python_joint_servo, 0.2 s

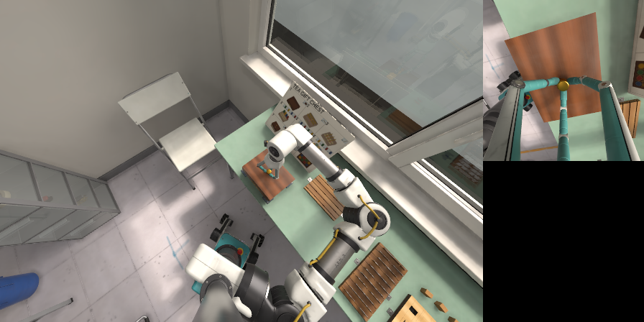R joints 112 22 -85 93 -83 98 -41, 545 23 107, -1 -2 -100, 38 -92 1, 19, tips 0 -16 199, 13 8 199, -14 8 199. Torso joints 161. Base. Camera 260 23 907, 31 18 -93, 49 -87 0
arm.servo_j([1.956, 0.380, -1.488, 1.620, -1.453, 1.711, -0.713])
arm.gripper.move(0.019)
arm.move_thumb(0.000, -0.016, 0.199)
arm.move_index(0.013, 0.008, 0.199)
arm.move_middle(-0.014, 0.008, 0.199)
torso.move(0.161)
base.move(0.000, 0.000, 0.000)

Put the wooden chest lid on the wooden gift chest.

arm.servo_j([1.948, 0.382, -1.492, 1.626, -1.461, 1.703, -0.710])
arm.gripper.move(0.021)
arm.move_thumb(0.000, 0.008, 0.190)
arm.move_index(-0.018, -0.013, 0.183)
arm.move_middle(0.017, -0.012, 0.183)
